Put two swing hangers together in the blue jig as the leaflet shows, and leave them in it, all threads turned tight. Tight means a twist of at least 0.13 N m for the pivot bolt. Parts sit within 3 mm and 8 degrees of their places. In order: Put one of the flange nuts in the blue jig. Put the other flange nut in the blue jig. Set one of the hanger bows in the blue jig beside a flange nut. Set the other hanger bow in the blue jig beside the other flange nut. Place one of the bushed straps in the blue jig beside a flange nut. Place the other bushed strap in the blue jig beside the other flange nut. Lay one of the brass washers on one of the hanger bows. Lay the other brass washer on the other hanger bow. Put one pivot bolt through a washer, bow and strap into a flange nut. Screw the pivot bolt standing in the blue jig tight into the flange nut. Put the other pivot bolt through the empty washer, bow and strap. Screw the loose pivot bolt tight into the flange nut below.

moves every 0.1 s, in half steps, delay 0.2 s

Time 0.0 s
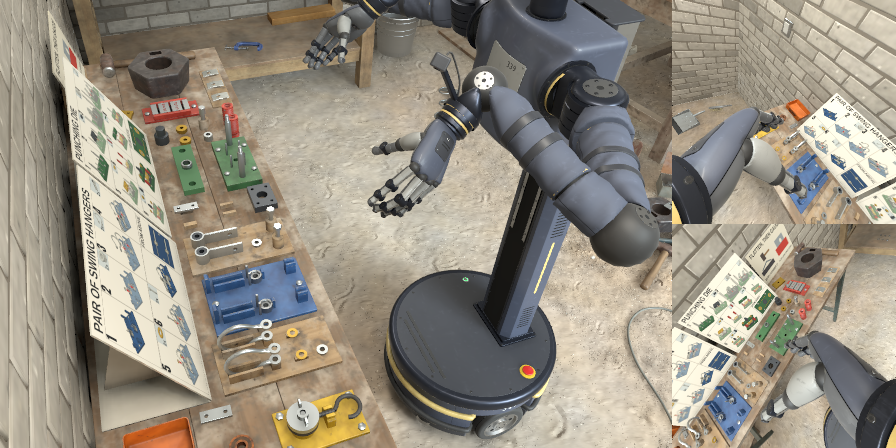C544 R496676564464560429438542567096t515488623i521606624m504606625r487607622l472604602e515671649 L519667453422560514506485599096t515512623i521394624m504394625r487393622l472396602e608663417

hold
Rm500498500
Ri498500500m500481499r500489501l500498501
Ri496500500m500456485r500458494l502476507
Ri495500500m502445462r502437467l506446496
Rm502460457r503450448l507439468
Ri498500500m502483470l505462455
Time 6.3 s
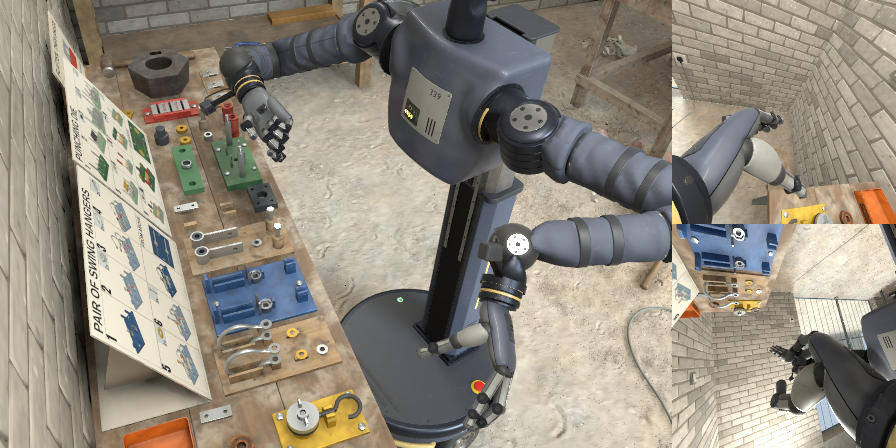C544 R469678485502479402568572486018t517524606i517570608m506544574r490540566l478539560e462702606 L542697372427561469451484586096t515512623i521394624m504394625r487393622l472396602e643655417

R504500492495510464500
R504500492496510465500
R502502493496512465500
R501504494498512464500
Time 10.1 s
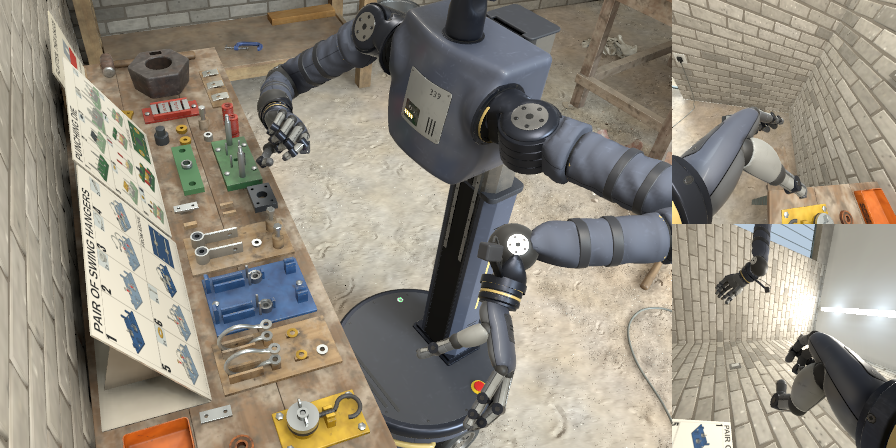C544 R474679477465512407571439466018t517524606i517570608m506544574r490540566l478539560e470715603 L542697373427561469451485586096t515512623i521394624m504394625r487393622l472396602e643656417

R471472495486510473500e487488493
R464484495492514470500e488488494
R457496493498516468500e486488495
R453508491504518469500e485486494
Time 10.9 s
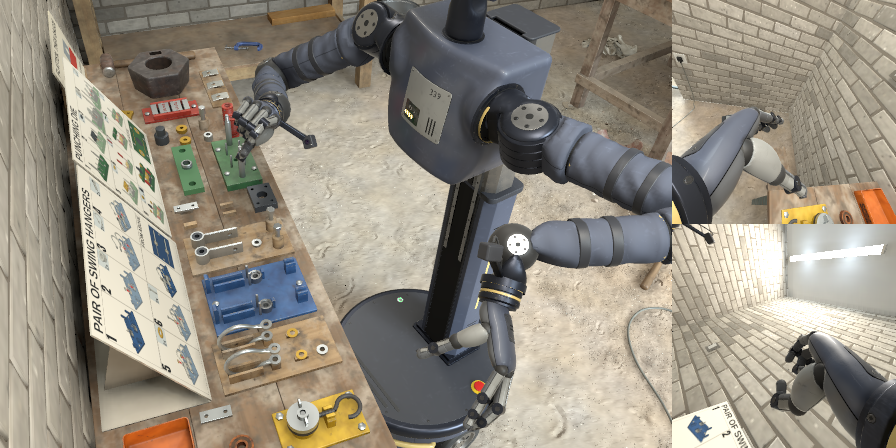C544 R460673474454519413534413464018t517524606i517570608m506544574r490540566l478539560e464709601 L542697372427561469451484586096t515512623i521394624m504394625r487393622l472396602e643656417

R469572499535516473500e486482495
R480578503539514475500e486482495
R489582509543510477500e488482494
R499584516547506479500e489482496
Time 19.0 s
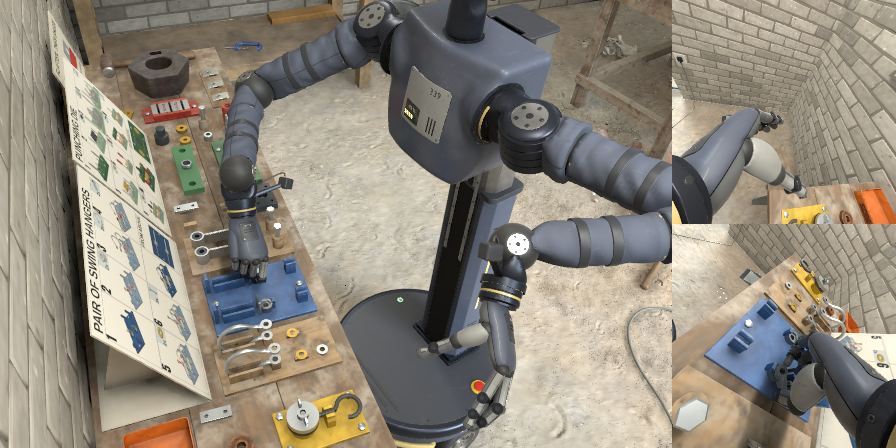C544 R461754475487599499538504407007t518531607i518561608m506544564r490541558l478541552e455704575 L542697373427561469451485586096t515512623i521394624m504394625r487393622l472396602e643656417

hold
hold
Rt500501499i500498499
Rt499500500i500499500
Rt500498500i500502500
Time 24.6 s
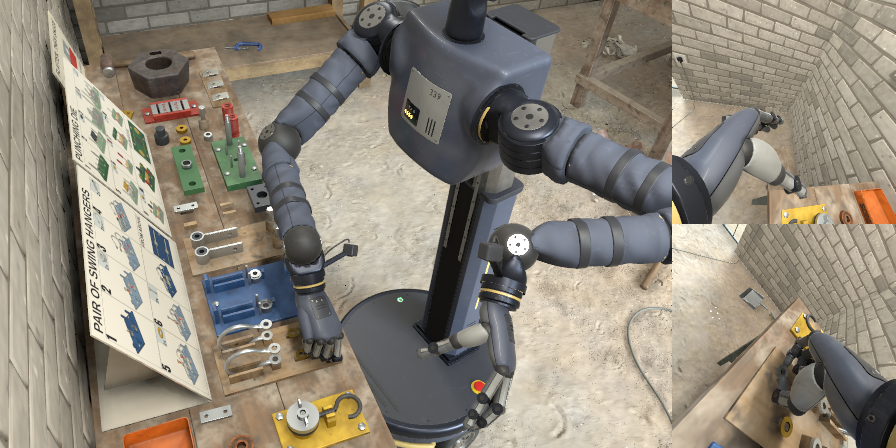C544 R497758429486599492550500413008t518530606i518562607m506544571r490540564l479539558e473709530 L542697372427561469451484586096t515512623i521394624m504394625r487393622l472396602e643656417

R447472546500502500500m500500497l500500498
R434470558500504500500m500500497r500500497l500500498e452484559
R431476561
R435484557502502499500m500500497r499501498l500501498
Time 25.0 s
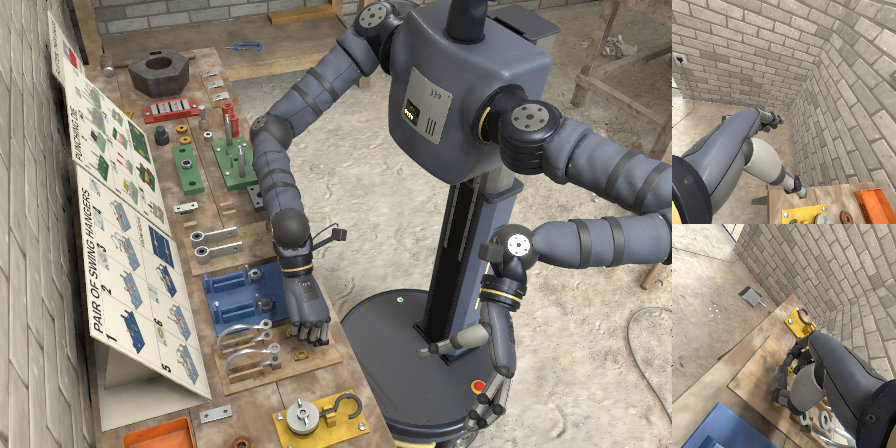C544 R489752436486599492548500412007t518531607i518562608m507544568r491540561l479540555e468707536 L542697372427561469451484586096t515512623i521394624m504394625r487393622l472396602e643656417

R443494551502502499500
R449498545500504500500
R456504539m500501500r500501499l500501499
R464504532
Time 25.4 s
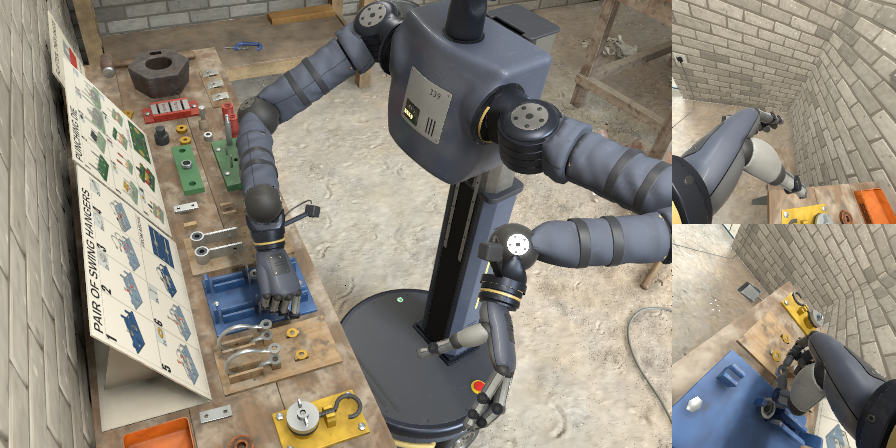C544 R476749448486599492546500411007t518531607i518562608m507544565r490541558l479541553e460705549 L542697372427561469451484586096t515512623i521394624m504394625r487393622l472396602e643656417

R472504526
R479504519500502500500
R487502510
hold
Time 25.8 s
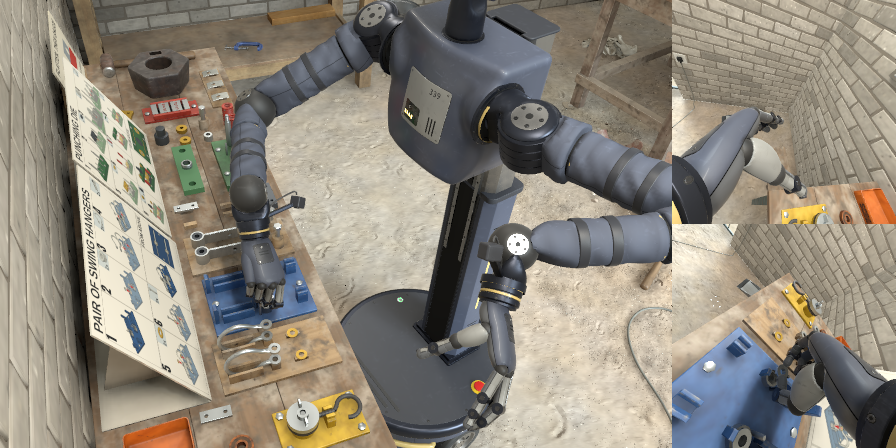C544 R469750454486599492545499411008t518531607i518562608m507545565r490541558l478541552e457705557 L542697373427561469451485586096t515512623i521394624m504394625r487393622l472396602e643656417

hold
hold
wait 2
R500508500504490502500
R502514499507482502500
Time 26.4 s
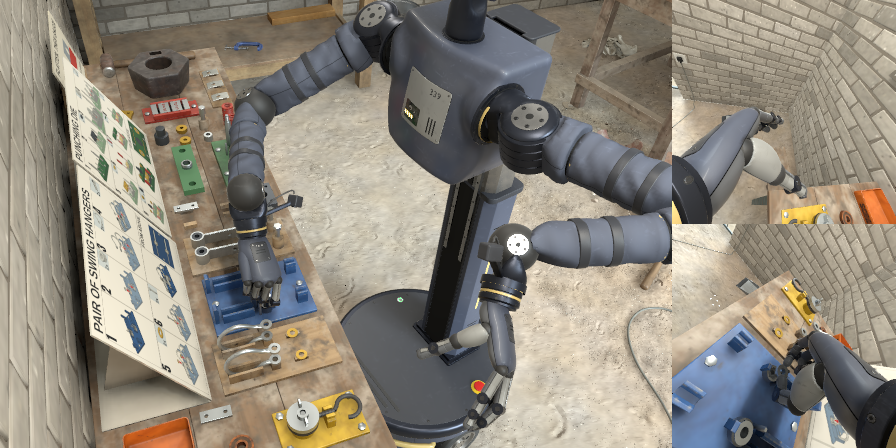C544 R468750455486599492545499411008t518531607i518562608m507545565r490541558l478541552e457705558 L542697372427561469451484586096t515512623i521394624m504394625r487393622l472396602e643656417

R502516499508480501500
R502512499506484501500
R502506499503492500500
hold
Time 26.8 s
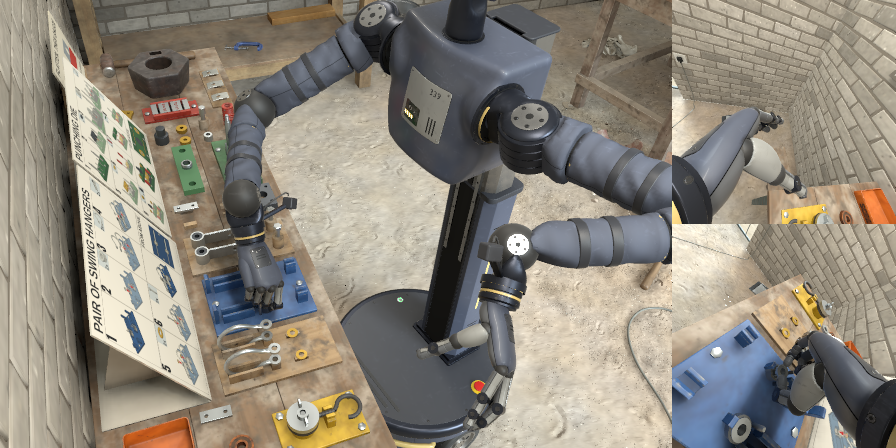C544 R468753455486599495555504416008t518531607i518562608m507545565r490541558l478541552e457704555 L542697372427561469451484586096t515512623i521394624m504394625r487393622l472396602e643656417

R498504501
R498508501501500502500
R500508500
R500506500
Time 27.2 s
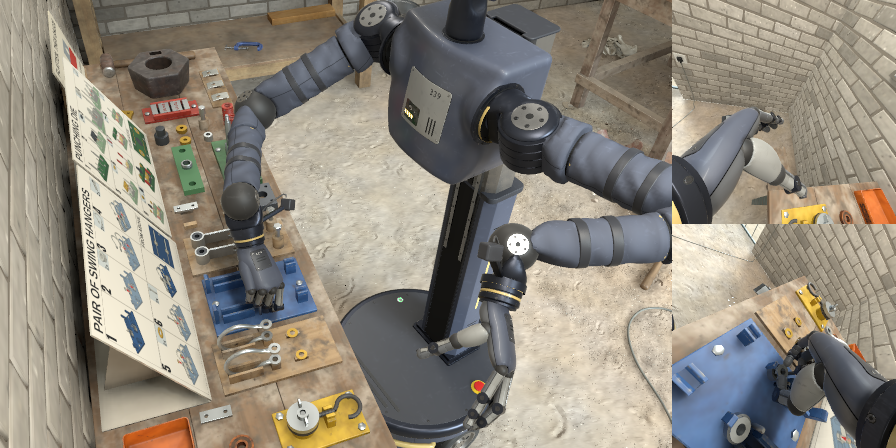C544 R468754455485599496557505418008t518531607i518562608m507545565r490541558l478541552e457704554 L542697373427561469451485586096t515512623i521394624m504394625r487393622l472396602e643656417

hold
hold
hold
R500498500
R500494500502500499500
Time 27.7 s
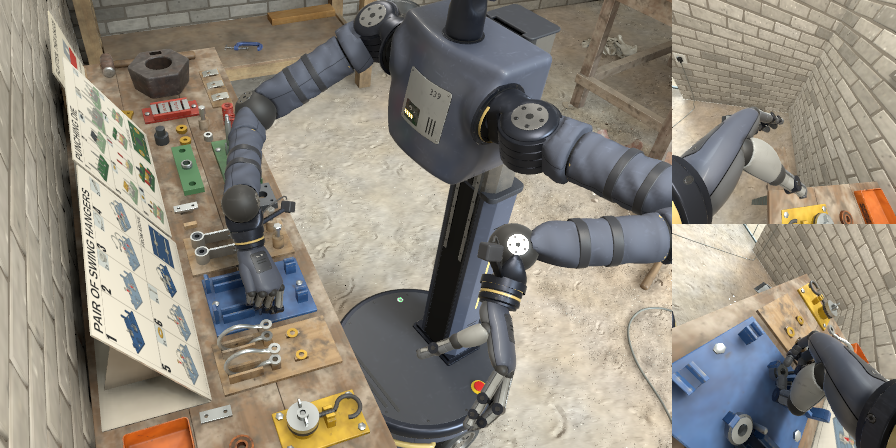C544 R468755455485599496557505418008t518531607i518562608m507545565r490541558l478541552e458704554 L542697372427561469451485586096t515512623i521394624m504394625r487393622l472396602e643656417

R500494500508500497500
R500498500514498495500
R500500497516498495500
R499500498516500495500
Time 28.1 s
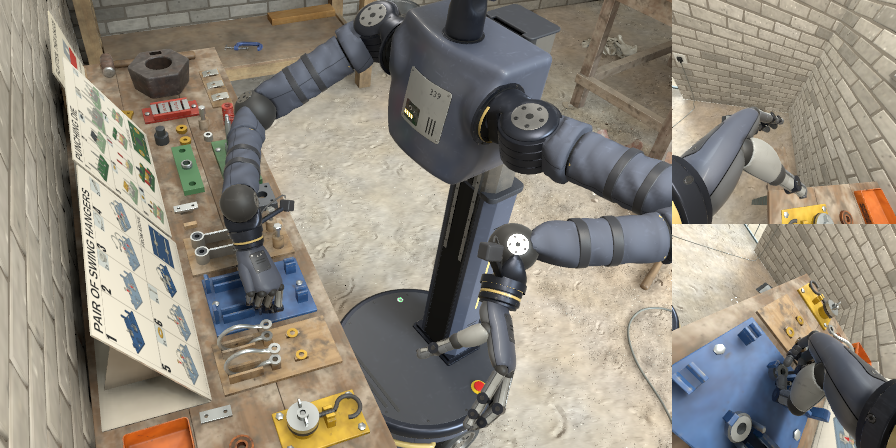C544 R468754455487599500557508418008t518531607i518562608m507545565r490541558l478541552e458703553 L542697373427561469451485586096t515512623i521394624m504394625r487393622l472396602e643656417

R500500500511500494500
R500500500503500498500
hold
R500502500
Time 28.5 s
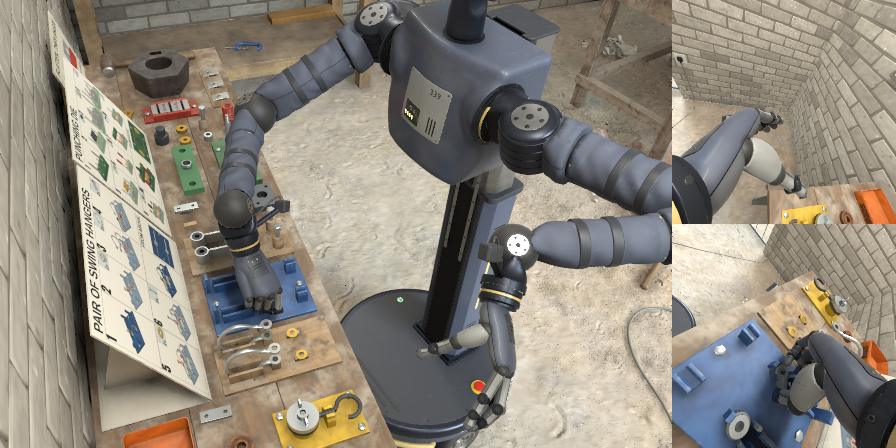C544 R468754455491599509558513419008t518531607i518562608m507545565r490541558l478541552e458701548 L542697372427561469451484586096t515512623i521394624m504394625r487393622l472396602e643656417

R500504500
R500506500
hold
R501504502
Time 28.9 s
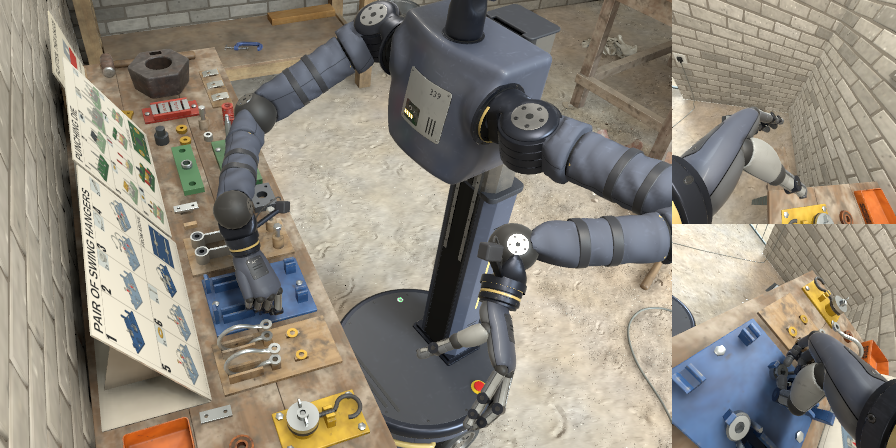C544 R468755455490599509558513419008t518531607i518562608m507545565r490541558l478541552e458702547 L542697372427561469451484586096t515512623i521394624m504394625r487393622l472396602e643656417

R501504502
hold
hold
R501498502
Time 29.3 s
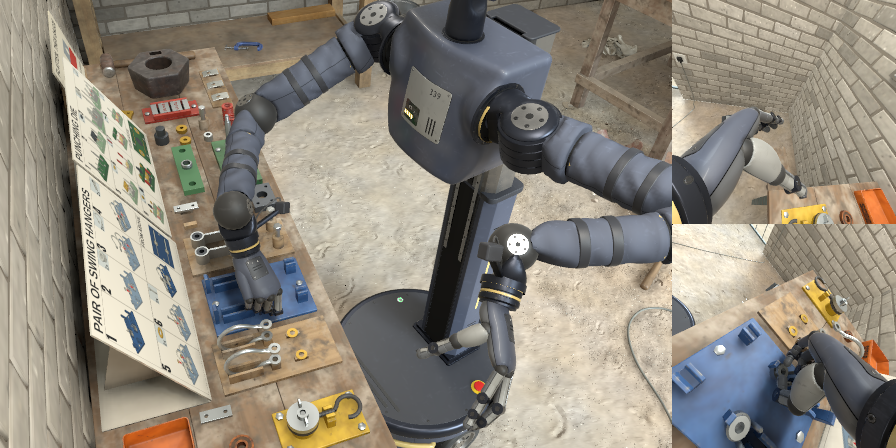C544 R468755455490599509558513419007t518531606i518562608m507545565r490541558l478541552e459702547 L542697373427561469451485586096t515512623i521394624m504394625r487393622l472396602e643656417

R501494502
R501494502492500506500
R501496502484500515500t500503498i501496499r500501500
R501498504481500517500e490502533
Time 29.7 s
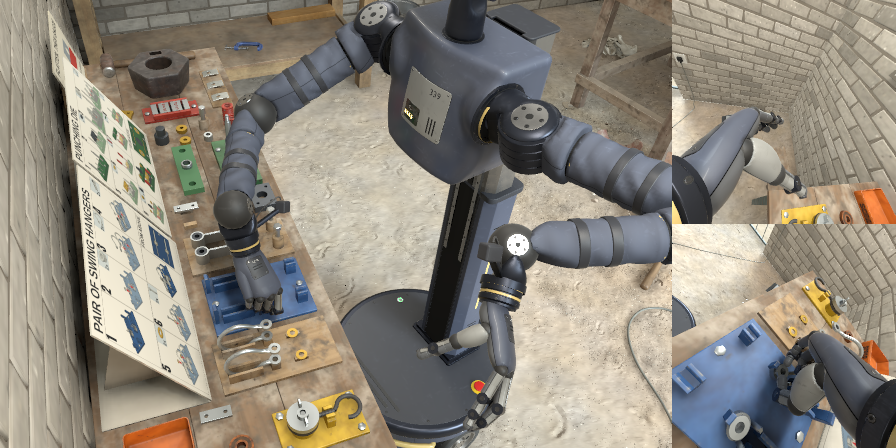C544 R468754455490599508558513419007t518531607i518562608m507545565r490541558l478541552e458702547 L542697372427561469451484586096t515512623i521394624m504394625r487393622l472396602e643656417

R501498504481500515500
R501498502487500510500
hold
R500502500
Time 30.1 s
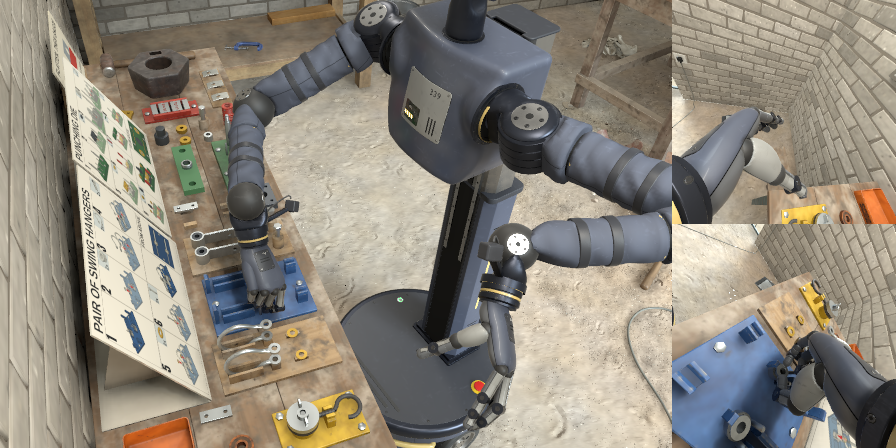C544 R468754455478598495556508418007t518531606i518562609m507545565r490542558l478541552e457702554 L542696373427561469451485586096t515512623i521394624m504394625r487393622l472396602e643656417

R500504500
hold
R500502500
R500504500
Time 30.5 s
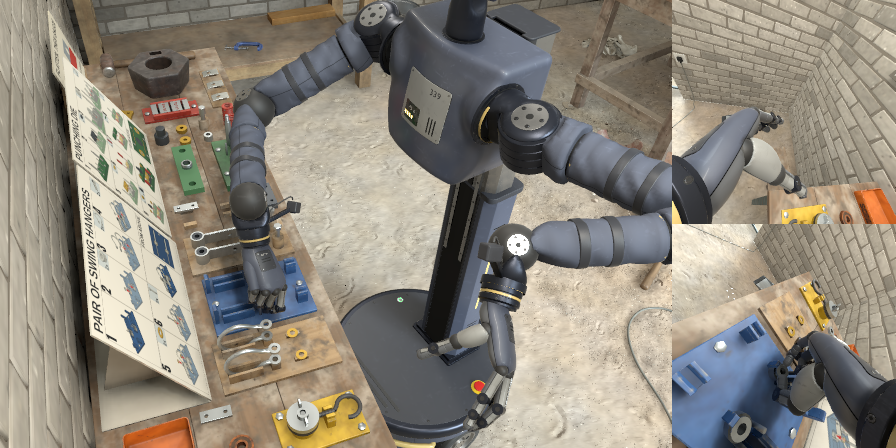C544 R468754455478597494556508418007t518531606i518562609m507545565r490542558l478541552e457703555 L542697372427561469451484586096t515512623i521394624m504394625r487393622l472396602e643656417

R500504500
R500504500
hold
hold
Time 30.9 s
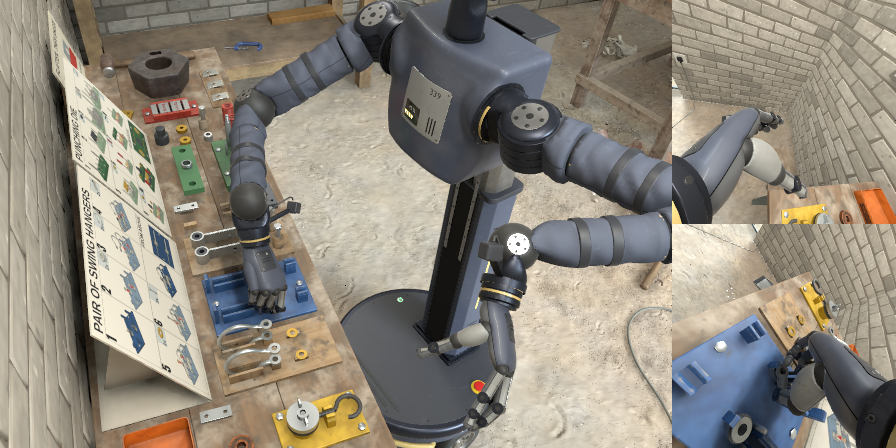C544 R468755455478597494556508418007t518531606i518562608m507545565r490542558l478541552e457703555 L542696373427561469451485586096t515512623i521394624m504394625r487393622l472396602e643656417

R500500500
R501494502502498499500
R498494501504496492500
R497496500507492482500
R497498500509490478500
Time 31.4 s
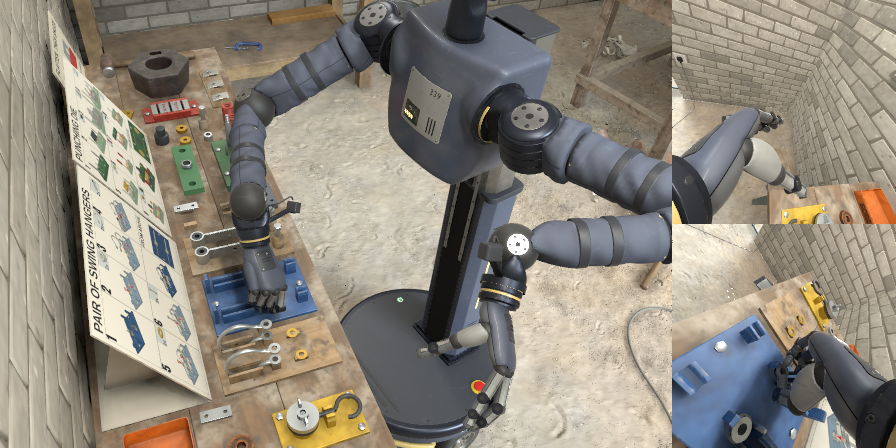C544 R468754455478597495557508418007t518531606i518562609m507545565r490542558l478541552e457703555 L542697372427561469451484586096t515512623i521394624m504394625r487393622l472396602e643656417

R497498500509490475500
R499500498509490475500
R499500498509492478500
R499498498506494488500
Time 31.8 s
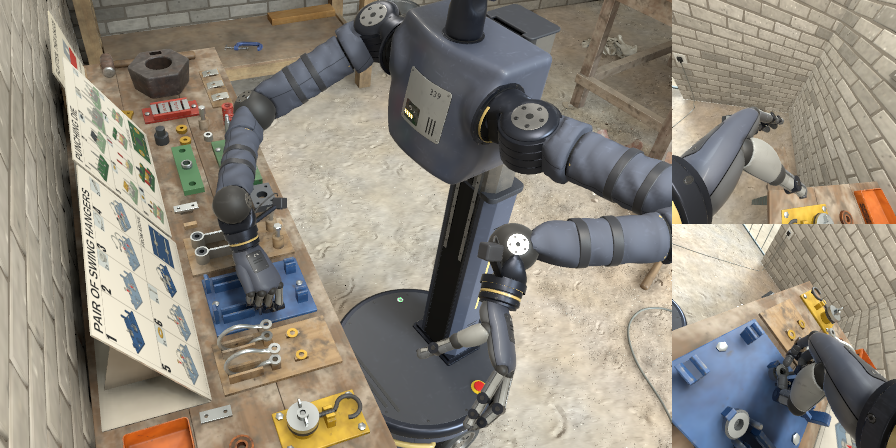C544 R468754455493600499563504422007t518531606i518562609m507545565r490542558l478541552e458703551 L542697372427561469451485586096t515512623i521394624m504394625r487393622l472396602e643656417

R500498500502498496500
R500502500t500501499i500497499
R500504500m500499501r500500501l501499501
R500504500m500499502r500499502l501499502
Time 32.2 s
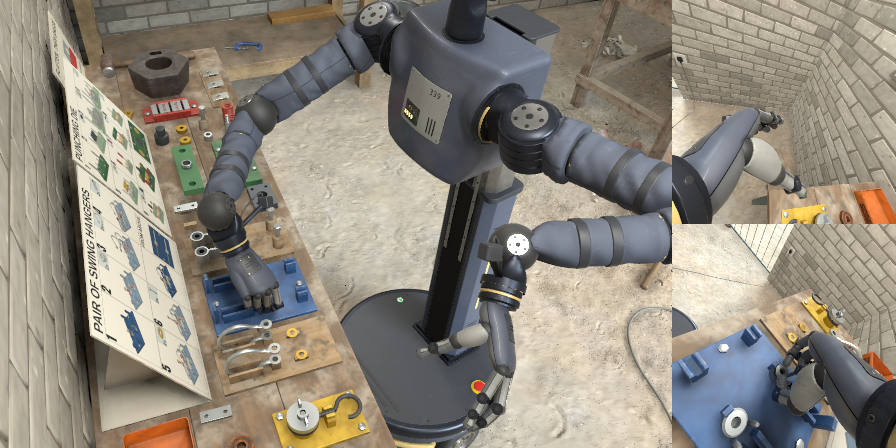C544 R468754455503600503566500425007t518531606i518562609m507545565r490542558l478541552e459702548 L542697372427561469451485586096t515512623i521394624m504394625r487393622l472396602e643656417

R500504500
R500506500m500500502
R500506500
hold
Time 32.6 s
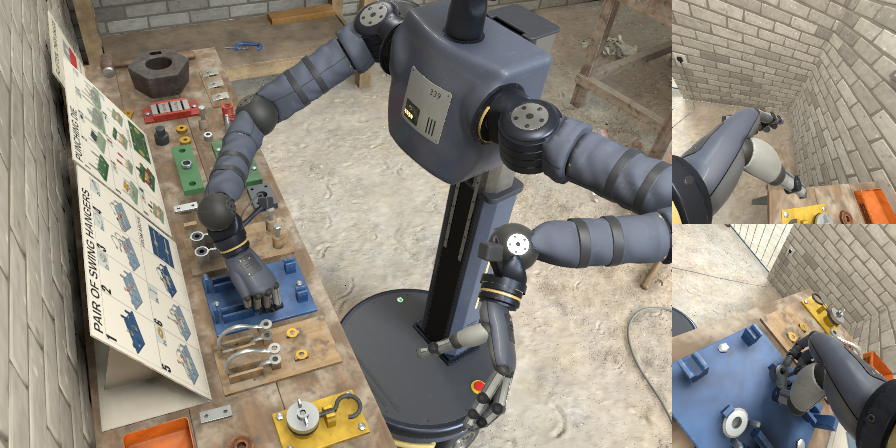C544 R468754455503600503566500425007t518531606i518562609m507544566r490541559l479540554e459703548 L542697372427561469451485586096t515512623i521394624m504394625r487393622l472396602e643656417

hold
hold
R500498500
R500494500500502500500
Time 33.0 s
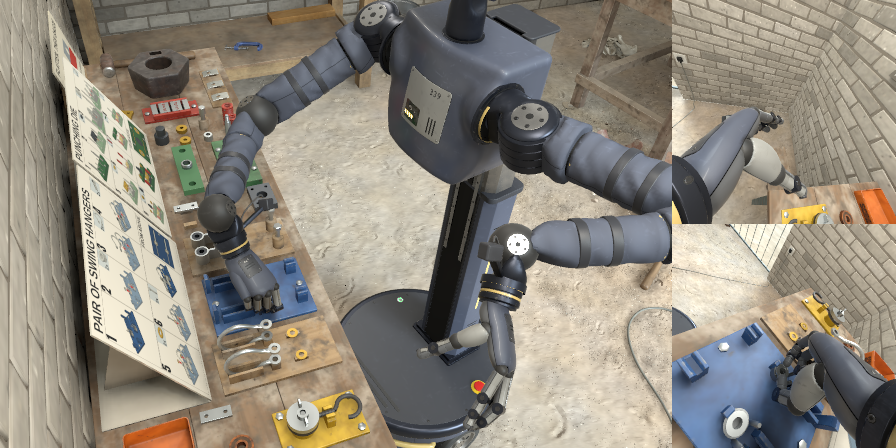C544 R468755455503600503566500425007t518531606i518562609m507544568r490541560l479540554e459703547 L542697373427561469451485586096t515512623i521394624m504394625r487393622l472396602e643656417

R500494500500510497500
R500496500500520497500
R500500503500524497500
R500500503499526496500
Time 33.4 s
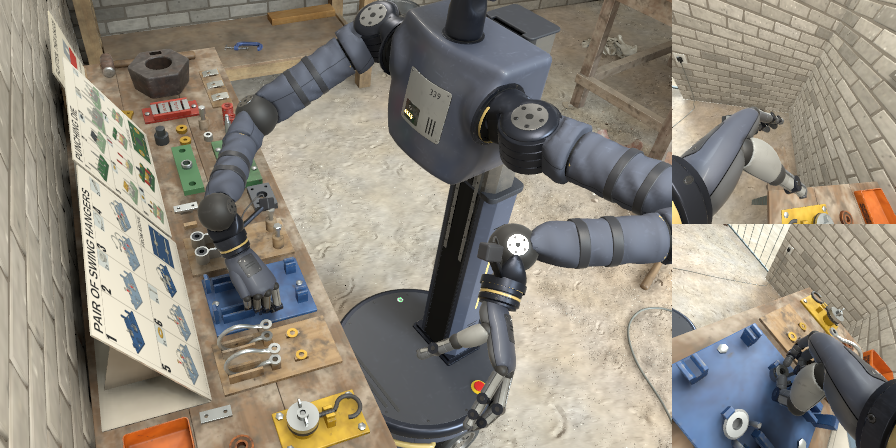C544 R468754455504600503564500423007t518531606i518562609m507544568r490541560l479540554e459703548 L542697372427561469451484586096t515512623i521394624m504394625r487393622l472396602e643656417

R498500501499526496500
R498500501500526497500
R498500501500526497500e495500519
R501500502499526496500
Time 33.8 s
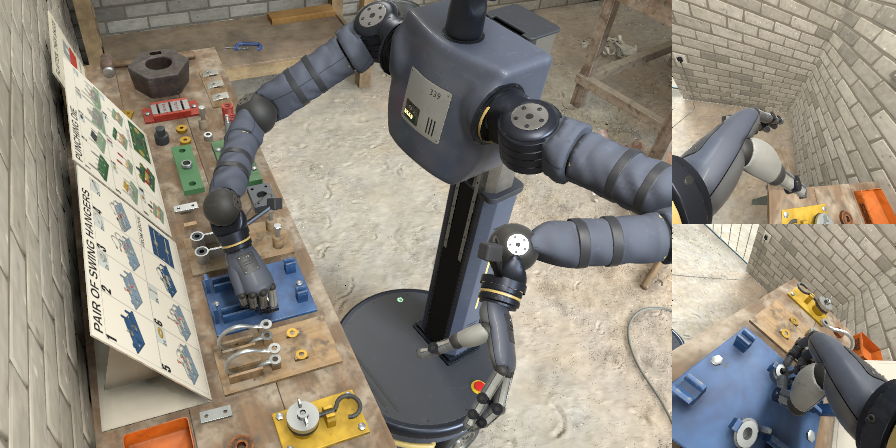C544 R468754455507600502548498412007t518531606i518562609m507544568r490541560l479540554e458705553 L542697372427561469451485586096t515512623i521394624m504394625r487393622l472396602e643656417

R500498503499526496500
R500500503499526496500
R500500500500526497500
R500500500500526497500i501497498
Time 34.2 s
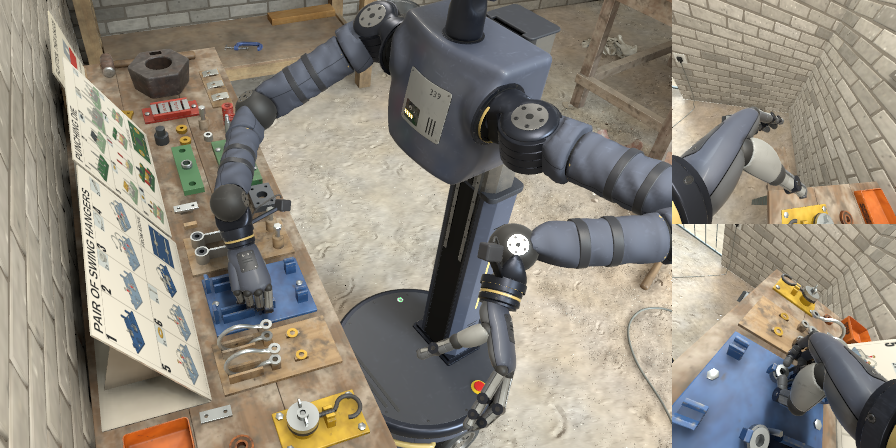C544 R468754456510600500530497405007t518531606i518562609m507544568r490541560l479540554e458705557 L542697372427561469451484586096t515512623i521394624m504394625r487393622l472396602e643656417

R498500501500526497500
R498498501499524496500
R498498501499524496500
R500500503500526497500m500500499
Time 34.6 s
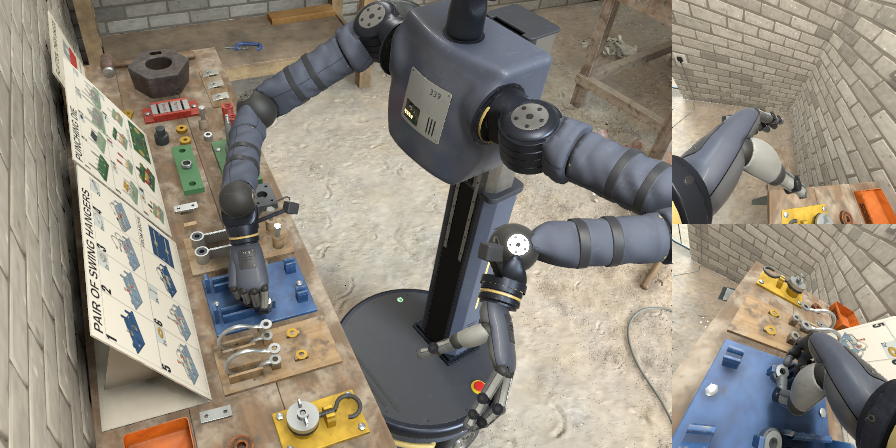C544 R468754456512599498511497401007t518531606i518562608m507544568r490541560l479540554e458707560 L542697372427561469451484586096t515512623i521394624m504394625r487393622l472396602e643656417

R501500502500526497500
R500500500499524498500
R498500501499516498500
hold
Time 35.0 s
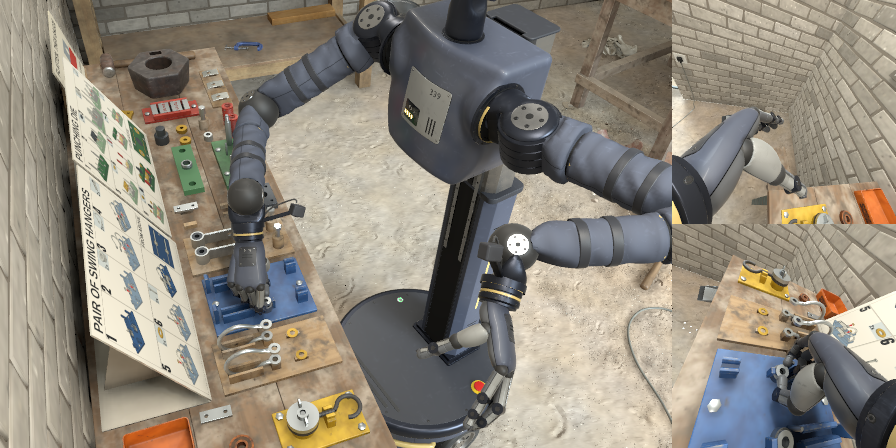C544 R468754456514599495492496400007t518531606i518562608m507544567r490541560l479540554e459709562 L542697372427561469451484586096t515512623i521394624m504394625r487393622l472396602e643656417

R498502501
R498504501
R498506501i500496498r500501499l500500499
R498506501t500502498i500495498m500500499
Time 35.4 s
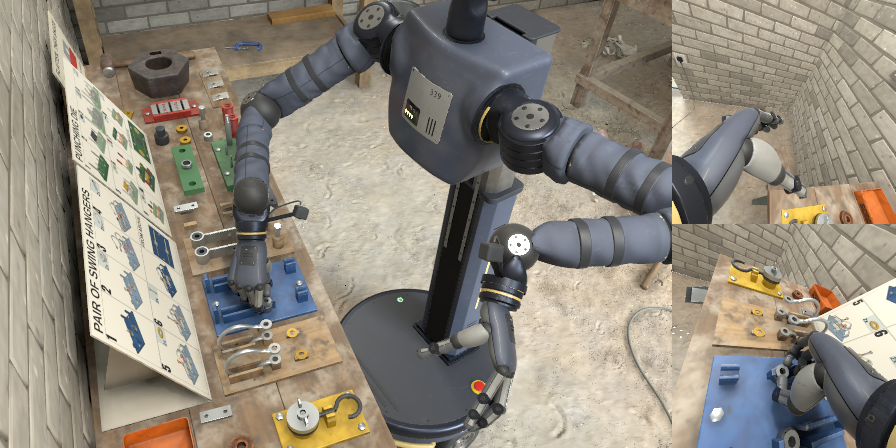C544 R468754456515599494485496401007t518531606i518562608m507544567r490541560l479540554e459710563 L542697372427561469451484586096t515512623i521394624m504394625r487393622l472396602e643656417

R498506501m500501498r500501498l500501499
R497508502
hold
hold
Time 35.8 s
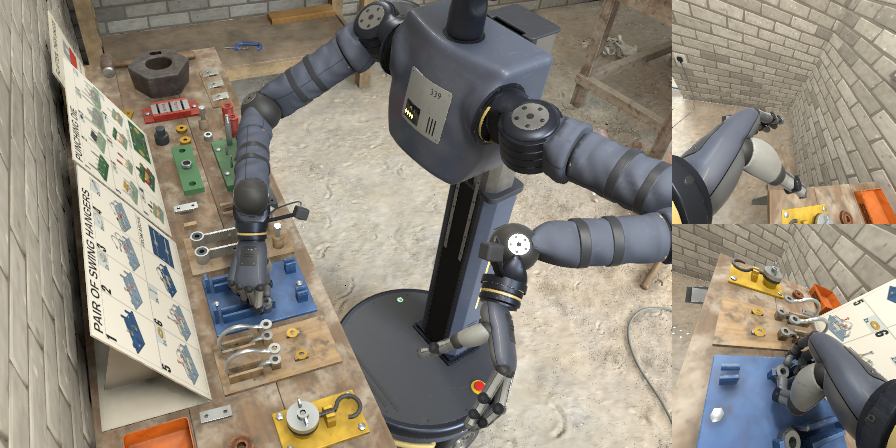C544 R468754455515599494485496401007t518531606i518562608m507544566r490542559l479541553e460710563 L542697372427561469451484586096t515512623i521394624m504394625r487393622l472396602e643656417

hold
R498500501500494500500
R500494500500486500500
R500494500501478502500
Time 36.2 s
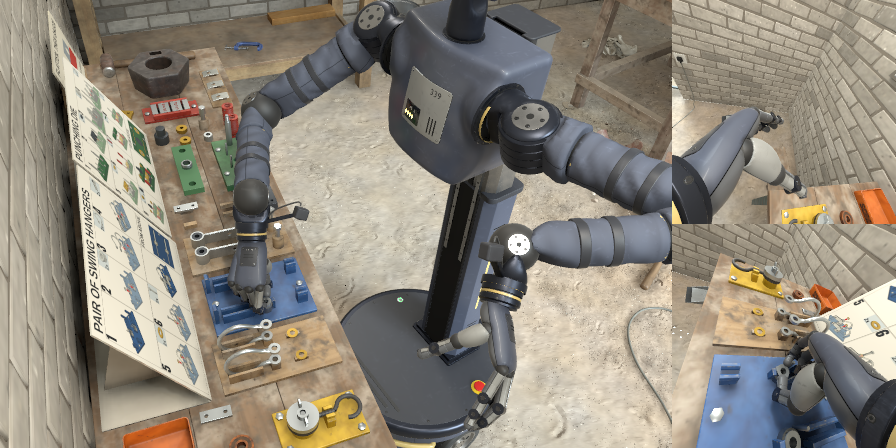C544 R468754455515599493485496401007t518531606i518562608m507545565r490542558l479541553e460710563 L542697372427561469451484586096t515512623i521394624m504394625r487393622l472396602e643656417

R500496500501472504500t500501499i501496498
R502498499501468504500e489480486
R502500499501468504500
R500500497501468504500
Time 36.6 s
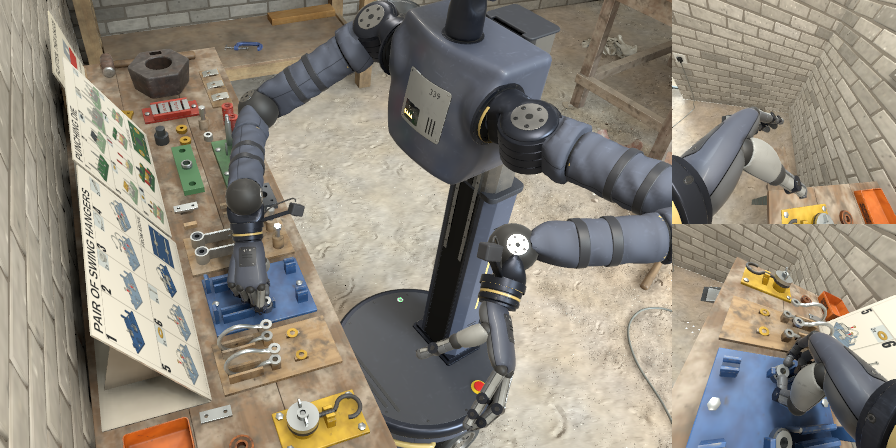C544 R468754456514599496500496400007t518531606i518562608m507545565r490542558l479541553e458708561 L542697372427561469451485586096t515512623i521394624m504394625r487393622l472396602e643656417

R502500499502466503500
R500498500501466502500i501495498
R500498500500468503500
R500500500501468504500t500502499
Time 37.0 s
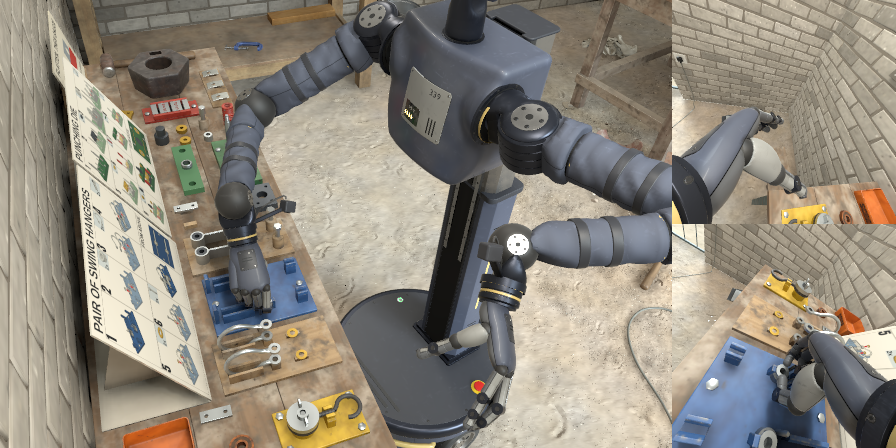C544 R468754455511599500525498403007t518531606i518562608m507545565r490542558l479541553e457705557 L542697372427561469451485586096t515512623i521394624m504394625r487393622l472396602e643657417

R500500500501468504500
R500500500501470504500
R502500499501472504500
R500500500501482502500
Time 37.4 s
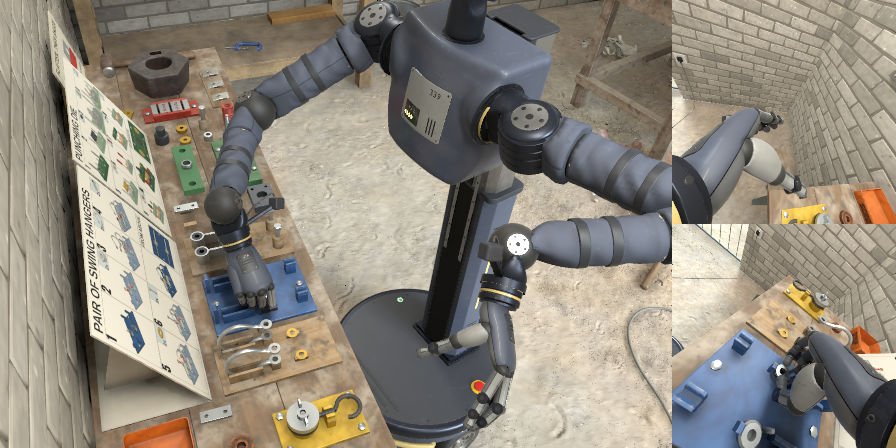C544 R468754456508600503547499412007t518531607i518561608m507545565r490542558l479541553e458703552 L542697372427561469451485586096t515512623i521394624m504394625r487393622l472396602e643657417

hold
hold
hold
hold
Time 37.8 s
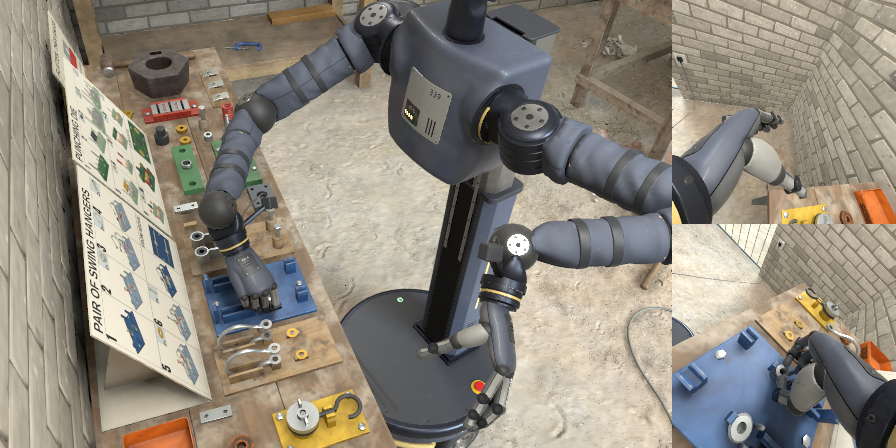C544 R468754455506600505559500419007t518531607i518561608m507545565r490542558l479541553e458702549 L542697372427561469451484586096t515512623i521394624m504394625r487393622l472396602e643657417

hold
R499500498506498498500
R500500497509496495500
R500502497
hold
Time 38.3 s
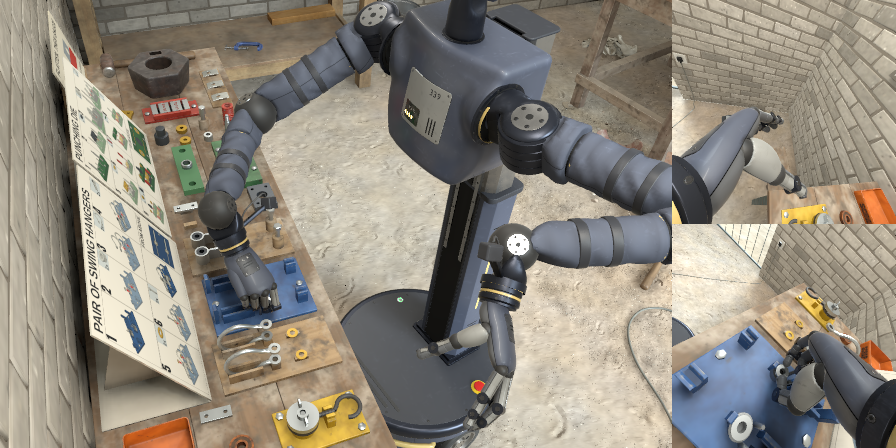C544 R468754456507600506559501419007t518531607i518561608m507545565r490542558l479541553e458702548 L542697373427561469451485586096t515512623i521394624m504394625r487393622l472396602e643657417

R500502500
R500504500
R500504500502500499500
R500504500
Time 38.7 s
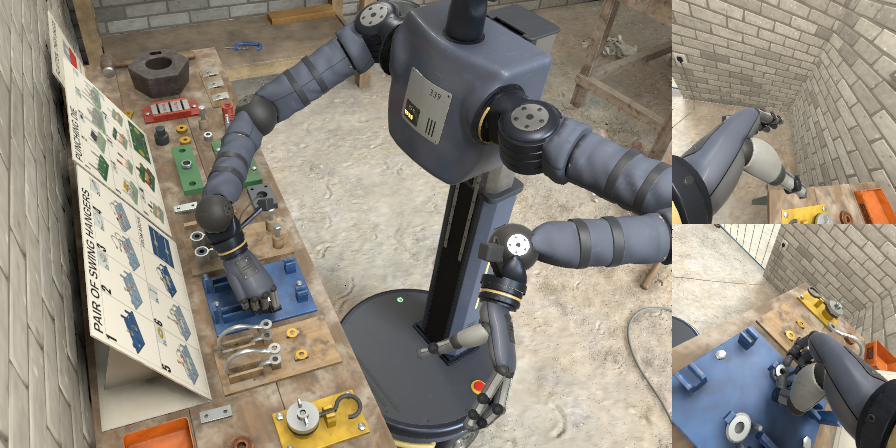C544 R468754455508599509560502420007t518531607i518561608m507545565r490542558l479541553e459702546 L542697372427561469451484586096t515512623i521394624m504394625r487393622l472396602e643657417

hold
hold
hold
Rt500501499i500498499
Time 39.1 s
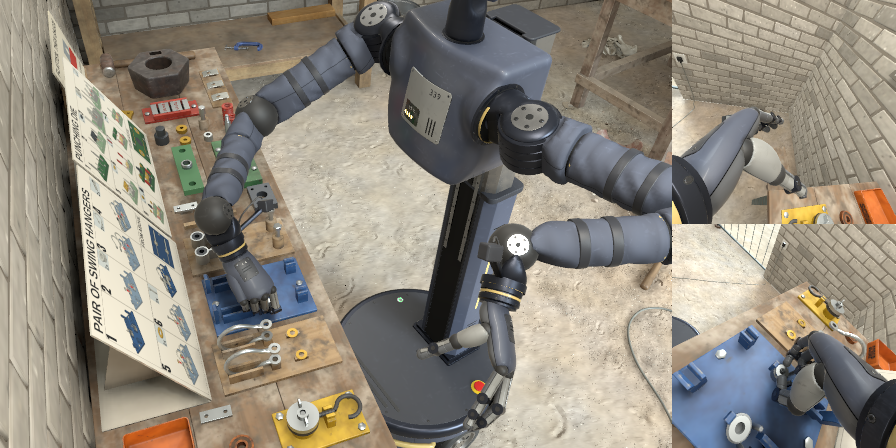C544 R468755455508599509560502420007t518531607i518561608m507545565r490542558l479541553e459702546 L542697372427561469451484586096t515512623i521394624m504394625r487393622l472396602e643657417

Rt501500500i500499500
Rt500498500i500502500
Rt500496501i500503500
Rt499496500i499505500
Rt499496500i499505500m500499502r500500502l500499501
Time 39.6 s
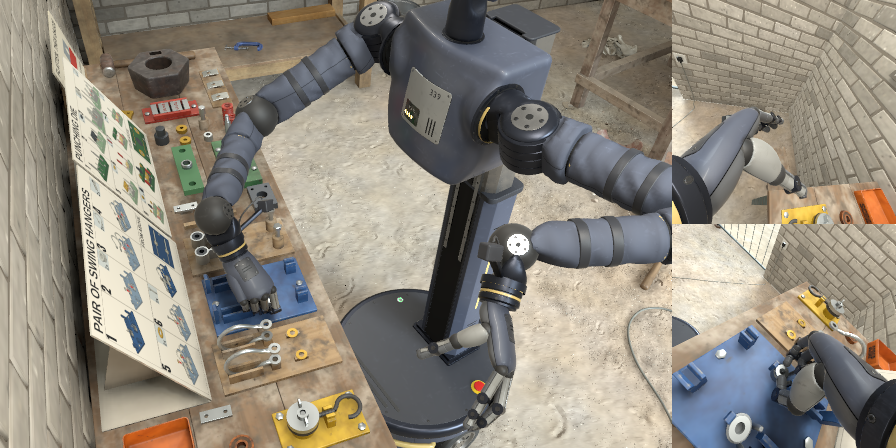C544 R468755455508599509560502420008t519530607i518562608m507545565r490542558l479541553e459702546 L542697372427561469451484586096t515512623i521394624m504394625r487393622l472396602e643657417

Rt499498499m500499505l500500503
Rm500500506r500497504l500498505
R500490500m500500506r500498504
R500472500m500500506r500498504l501499503
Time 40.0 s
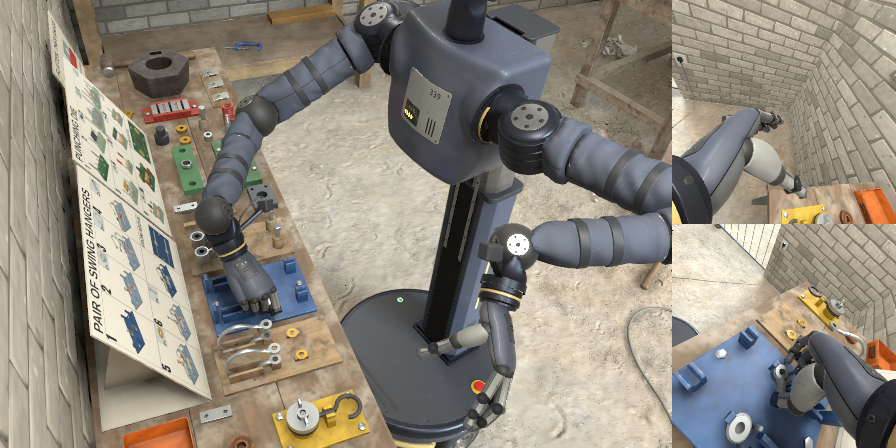C544 R468755455508599509560502420015t518525607i517568608m507544568r490542560l478541555e459702546 L542697372427561469451484586096t515512623i521394624m504394625r487393622l472396602e643657417

R498462494496502505500
R496466485491504515500m500500501r500500502l500500502e488478507
R493470478487508523500l500500501
R492468473485510527500r500501502
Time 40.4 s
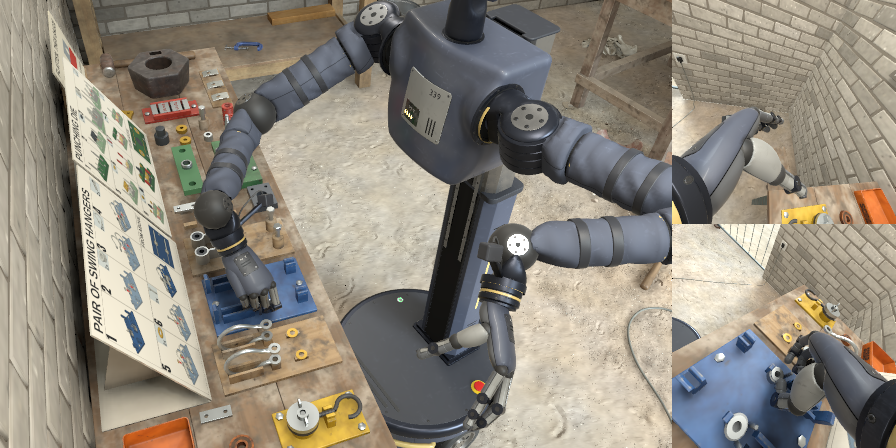C544 R468750455507599508560503420015t518525606i517568608m507544574r490540564l479539558e458700546 L542697372427561469451484586096t515512623i521394624m504394625r487393622l472396602e643657417

R493468468484512528500
R493470465482512532500
R493474465482510532500
R492476466480510530500
